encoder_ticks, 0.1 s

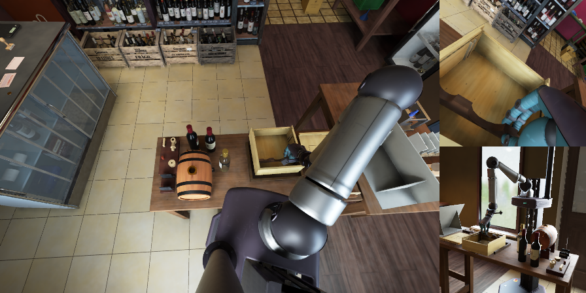R joints 20 63 -5 120 -40 -41 1, 427 -78 92, -2 -2 -100, 96 29 -2, 7, tips 15 35 124, 25 56 126, 6 57 125, -11 43 56, -22 42 51. Torso joints 926. Base. Camera 2 169 940, 42 11 -90, 25 -97 0
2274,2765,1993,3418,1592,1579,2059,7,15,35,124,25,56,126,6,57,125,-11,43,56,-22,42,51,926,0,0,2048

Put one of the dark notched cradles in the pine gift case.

2273,2781,1992,3410,1597,1572,2055,0,16,46,121,23,49,124,6,54,123,-11,44,55,-22,42,51,926,0,0,2048
